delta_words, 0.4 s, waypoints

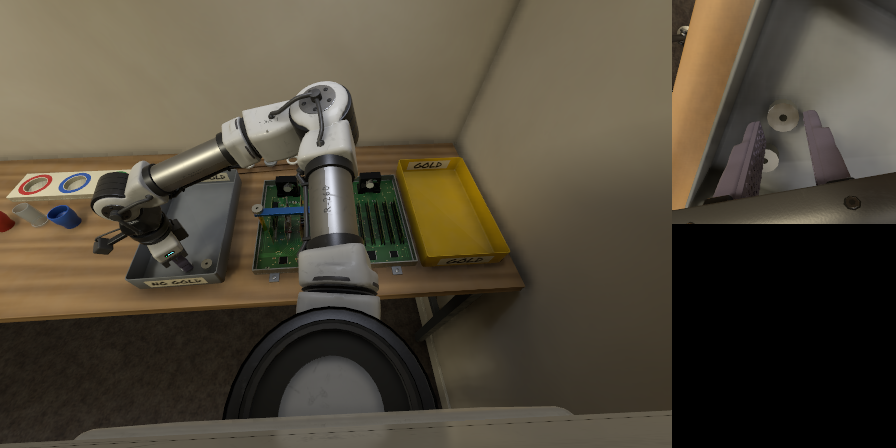R -361 549 286, -1 100 -1, -67 0 74, 32. Base. Head -2 54. Camera 1410, 0 81 58, 100 0 0

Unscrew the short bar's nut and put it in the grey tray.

R right 98 up 69 away 66 cw 26 open 3 B500500500
